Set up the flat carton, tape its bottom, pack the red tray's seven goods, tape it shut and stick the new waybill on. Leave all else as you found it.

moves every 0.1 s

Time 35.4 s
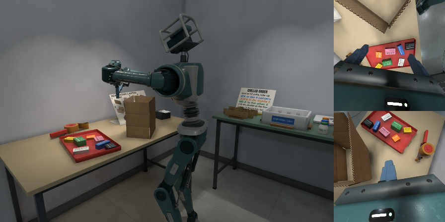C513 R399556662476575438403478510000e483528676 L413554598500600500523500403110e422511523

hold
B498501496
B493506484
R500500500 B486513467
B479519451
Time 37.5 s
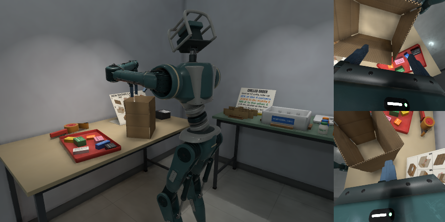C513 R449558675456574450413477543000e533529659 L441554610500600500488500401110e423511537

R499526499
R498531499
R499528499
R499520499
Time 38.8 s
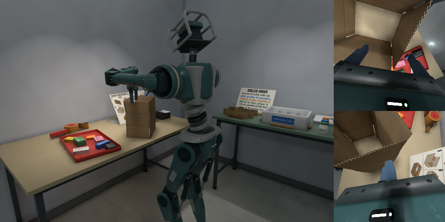C513 R448571673456574450413477543000e534536658 L440567609500600500488500401110e422518536

R498494480 L500513508
R498496476 L502502512
R498500475 L502500515
R497505475e511509501 L502500518
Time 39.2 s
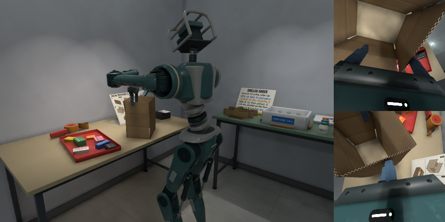C513 R447569664455574450413477543000e538540659 L440570614500600500488500401110e424519540

R497510475 L502502519
R498516477 L502504521
R498520481 L502507523
R498521487 L502511522
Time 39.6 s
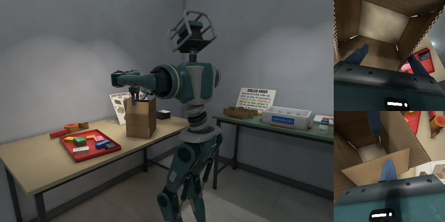C513 R446575655455574450413477544000e541545658 L441572622500600499488499401110e428520548

R499522492 L502514521
R500523498 L501518519
R500521502 L501521516
R501517504 L500523513e508509510
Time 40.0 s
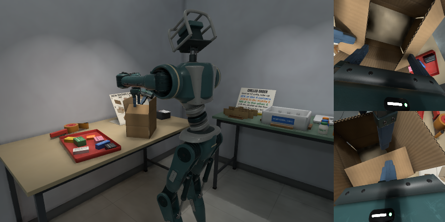C513 R446581652455574449413477543000e541548657 L442577629500600499488499401110e434523555

R500514504 L500522510e506508507
R500510504 L500516506e503507504
L500509502e499503499
hold
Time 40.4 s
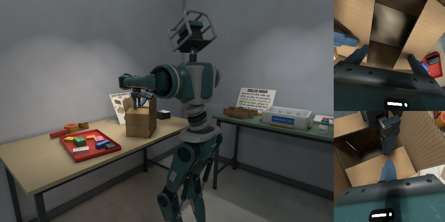C513 R446584652455573449413477543000e541549657 L442582632500600499488499401110e436525557

L500504500501499500500
hold
hold
R500507503 L500510502
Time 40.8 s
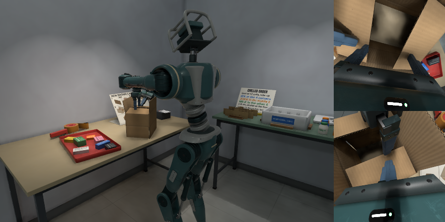C513 R446584652455573449413477543000e541549657 L442582632499600500488500401110e436524557

R500506504 L500515503
R502497506 L500515502
R506484510 L500510501
R512465513
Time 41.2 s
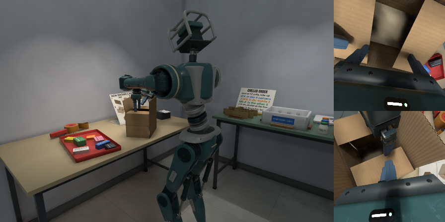C513 R448579655456574450413477543000e542548658 L442586632500600500488500401110e436527557

R520454516e516479513
R530454514e526480515
R540460509 L500504500
R546469501500502500500
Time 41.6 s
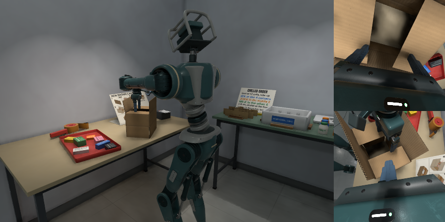C513 R462561660455574451413477544000e553541663 L442587632500600500488500401110e436527557

R546477491499505500500
R541490475498509501500
R535502462498513501500
R530511455498515501500e555500495
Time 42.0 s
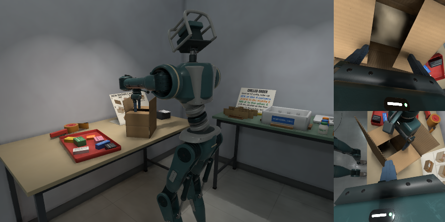C513 R479558648447573458422476557000e576541665 L442587632500600500488500401110e436527557

R523515456498515501500e546496494
R508521466498510501500
R492523479499505501500
R480515491
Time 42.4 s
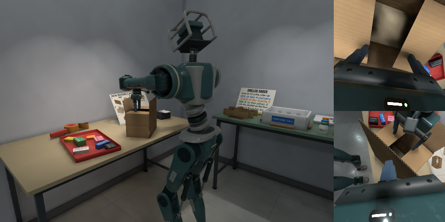C513 R480566635441572464430476567000e587542663 L442587632500600500488500401110e436527557

R477504498
R477501502
R479504502
R480508502
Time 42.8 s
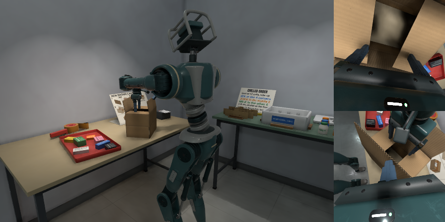C513 R471566636440572464430476567000e577546663 L442587632499600500489500401110e436527557

R481511502
R481515502
R482518502 L501501500
R484522501 L501493500
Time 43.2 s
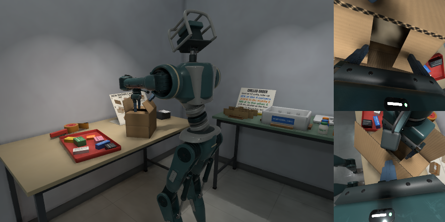C513 R463571637440571464430475567000e570548663 L442586632499600500489500401110e436527557

R487525501 L501481500
R490526501 L499466500500499498500
R493526500 L497454498501496497480
R497522500 L493459493503490493500
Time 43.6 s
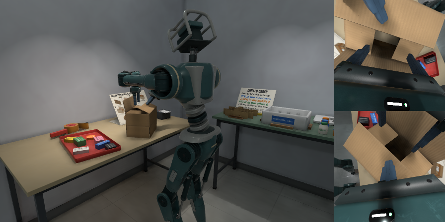C513 R459579637439571464430475567000e566552661 L442571632503600501493502400100e435521556

R499518499 L489471487504484489500
R500512499 L486481484505480485500e480498471
R501507499500500498500 L485485484506477484500
L484486484506476483500
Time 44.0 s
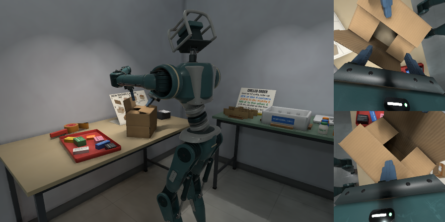C513 R459581637440571464430475567000e566553660 L436563625522597513524507403090e427519545

L484487483506477483500
L484486484506477483500
L484487484506477484500
L484490485506478485500
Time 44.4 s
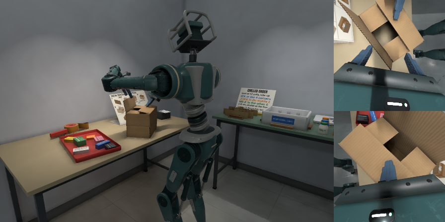C513 R459581637440571464430475567000e566553660 L429557618537587531557505418090e420524530

L485498486505481486500
L491515491503487490500
L498531496502493495500
L508529498
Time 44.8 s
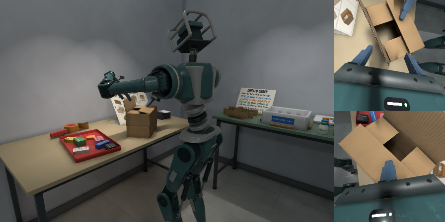C513 R459581637440571464430475567000e566553660 L426564615541581541571500429090e417531519

L516517498e500507491
L521508498500500500500e499501493
L523505498
L523507498
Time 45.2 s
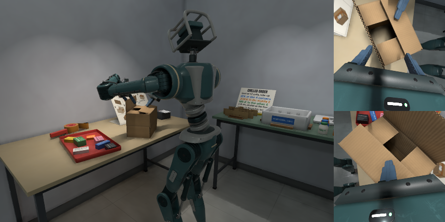C513 R459581637440572464430476567000e566553660 L435568614541581542571501430090e417533516

L524510498
L523515498
L520518499
L517522499
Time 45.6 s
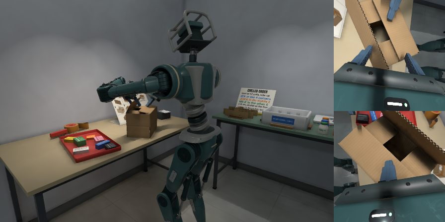C513 R459581637440572464430476567000e566553660 L443573613541581543571502430090e417536515

R500504500 L515525498
L511525498
L508526498
L503524499
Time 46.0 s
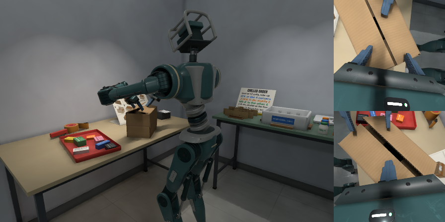C513 R459581637440571464430475567000e566553660 L448580613541580543571502429090e418539514

L501521499
L500517500
L500515500
hold
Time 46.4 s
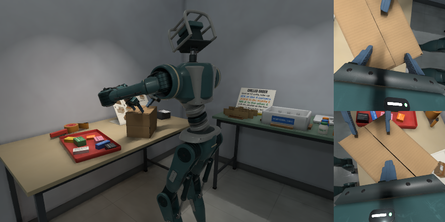C513 R459582637441572464430476567000e566554660 L448583613542580543570501429089e419541514

hold
hold
hold
R499500501
R498501502
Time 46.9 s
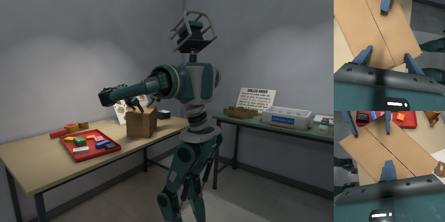C513 R459582637441572464430476567000e566554660 L448583613542580542570501429089e419542514

hold
hold
hold
R503491502 L500499500
R506479504 L500486500
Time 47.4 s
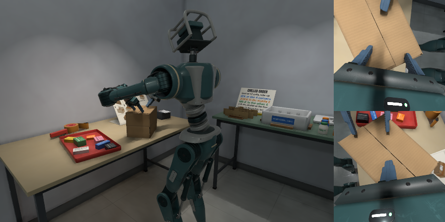C513 R459581637441572464430476567000e566553661 L448583613542580542570500429089e419541514

R509462506 L499465500e496482502
R511450506 L499448500e495474504
R508441505 L500437501e495469505
R503439502 L500434501e497470508
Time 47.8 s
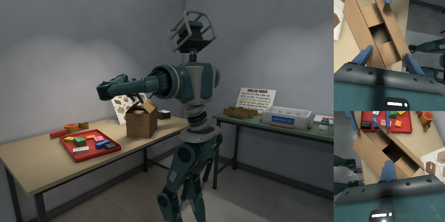C513 R463561640441572464430476567000e567545664 L448563613541581542571500429090e417532515

R500438500 L500434500e498469507
R500438499 L500435500
R500439499499500500500e482472504 L500436500
R500438500e484468503 L500439501
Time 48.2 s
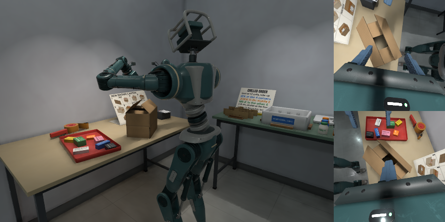C513 R463535640441572464430476567000e560533666 L448535612541581541571500429090e417518520

R500438500 L500454500500500499500
R500438499 L500470500
R500439499 L500485500
R500443500
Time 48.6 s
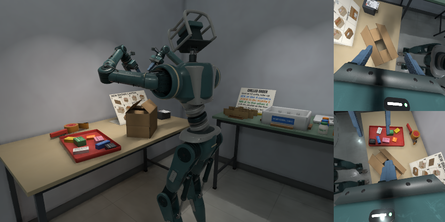C513 R463508640441572464430476567000e551519666 L448521612542581541571500429090e418511523

R500455500
R500471499
R500486500
hold
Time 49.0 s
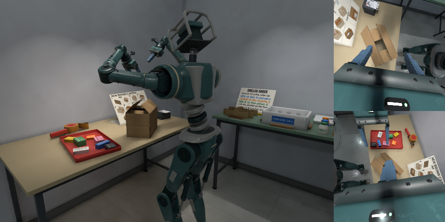C513 R464494640441572464430476568000e547510664 L448521612542581541571500429090e418511523

hold
hold
hold
R500501500 L500501500
R500505500e502503501 L500505500e500504499
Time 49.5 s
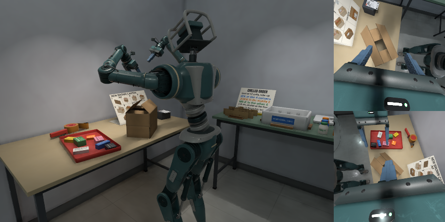C513 R464495640441572464430476568000e547510664 L448521612542581541571500429090e418511523

R500512500e502510500 L500511500e500511499
R500519500e501518500 L499519500e500519500
R500524500e501524500 L499525500e500524499
R500527500e502526501 L500527500e499525499
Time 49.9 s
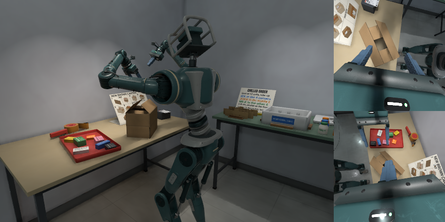C513 R464504640441572464430476568000e547517664 L447530612542581541571500429090e418518522

R500525500e501524501 L500524500e500522499
R500522501e500521500 L500522500e500521499
R500522500e500522500 L500522500e500523500
R500521500e500521500 L500522500e500522500
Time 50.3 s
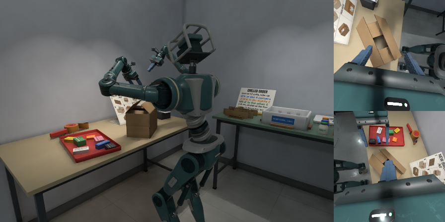C513 R463514640441572464430476568000e548527664 L448540612542581541571500429090e418528522

R500520500e500520500 L500520500e500521500
R500518500e499519500 L500518500e501519501
R500513500e498515499 L500513500e501516501
hold
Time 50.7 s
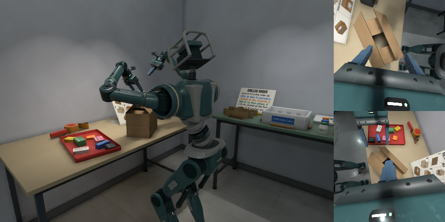C513 R463520640441572464430476568000e547535664 L447547612542581541571500429090e418536523

hold
hold
hold
hold
B501500501
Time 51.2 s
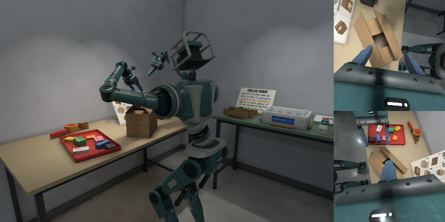C513 R463520640441572464430476568000e547535664 L448546612542581541571500429090e418536523

B502502507
B505505518
B508509530
B512513542
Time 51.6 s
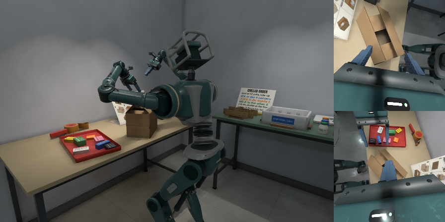C513 R456520636442572461427476564000e539535664 L442546608540581543574500433090e416536517

B515516552
B517519561
B518521567
B519523573
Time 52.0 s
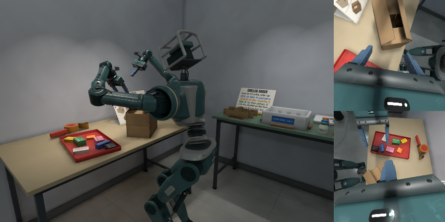C513 R430520619450572452417476551000e507535660 L421546588532581549585500447090e412536494

B520524577
B521525579
B521525579
B520524576
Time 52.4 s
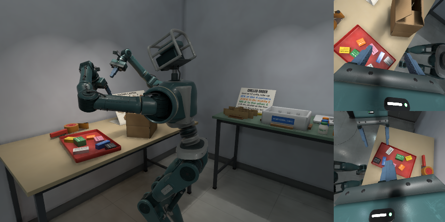C513 R401520588463572442408476530000e466535646 L399546556519581556595500468090e412536463

B519522572
B518520566
B516518558
B513515549
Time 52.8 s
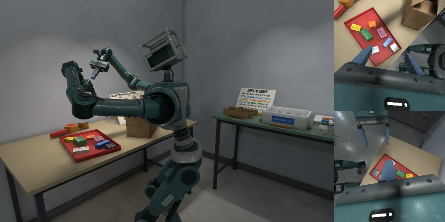C513 R382520557475572435403477511000e434535628 L387546526508581558599500487090e418536437

B511511538
B508508527
B504505515
B502502508
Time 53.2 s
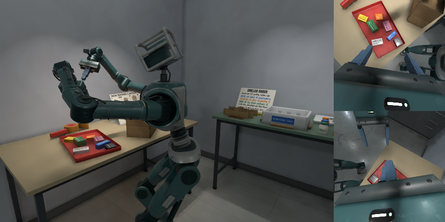C513 R376520543481572434403477503000e422535617 L383546512503581559600500496090e423536426

B504500510
B509500521
B514501534
B519502546
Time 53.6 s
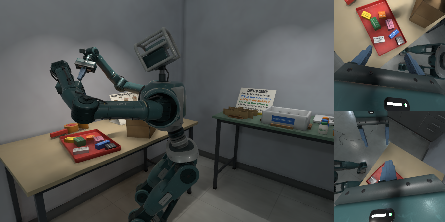C513 R372520536484572432403476497000e413535613 L381546505499581559600500501090e425536421

B524502556
B527503564
B529503570
B531504575
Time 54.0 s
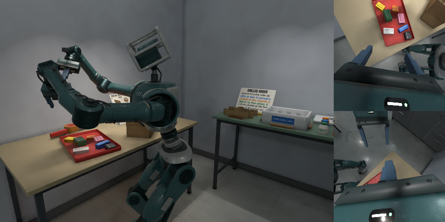C513 R361520510497572431405476479000e387535593 L375546482489581558598500520090e434536407

B532504578
B532504579
B532504578
B531504575
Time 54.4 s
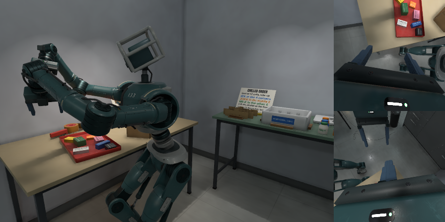C513 R353520475514572432413476458000e360535562 L374546451476581553591500542090e448536392

B529503569
B526503562
B522502553
B518502544
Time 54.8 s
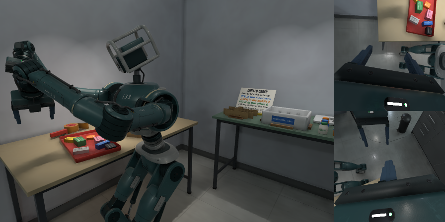C513 R353520446526572436422477442000e343535533 L378546426466581548581500558090e462536382

B513501532
B508501520
B503500508
hold
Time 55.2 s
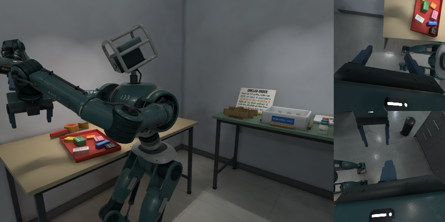C513 R355520436530572438426476437000e339535521 L381546417463581546577500564090e468536380

hold
hold
hold
R495505507501501500540
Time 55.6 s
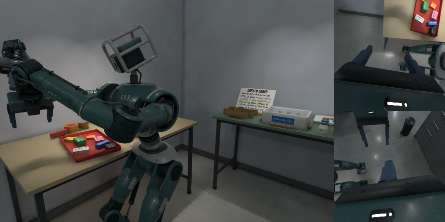C513 R355520436530572438426476437000e339535522 L381546418463581546577500563090e468536380

R489510517501503499540
R480518531502505498540
R474525541503507498540
R472530547504508497533
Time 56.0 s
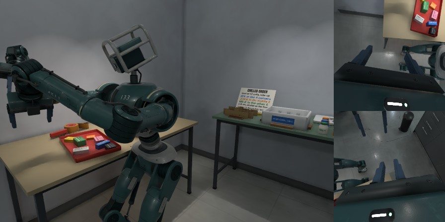C513 R348527448527573438421480442029e337541534 L381546418463581546577500563090e467536380

R473531548504509497500
R473532549505509497500e506514554
R474532550506509497500
R474532550506510496500
